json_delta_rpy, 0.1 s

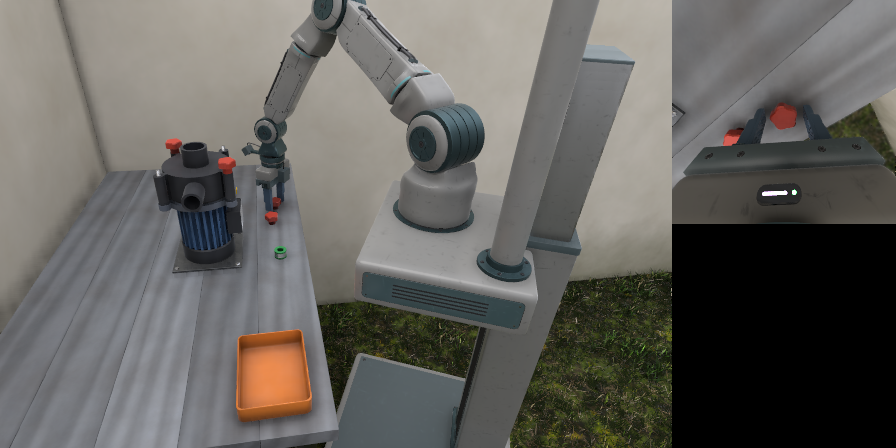R 521 -215 780, 0 1 -100, -12 -99 -1, 54. Base. Camera 30 814 1401, 24 -82 -52, -96 -29 2

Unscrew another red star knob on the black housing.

{"arm": {"position": {"x": -0.1, "y": 0.0, "z": 14.5}, "rotation": {"roll": 0.0, "pitch": 0.0, "yaw": -2.6}}}
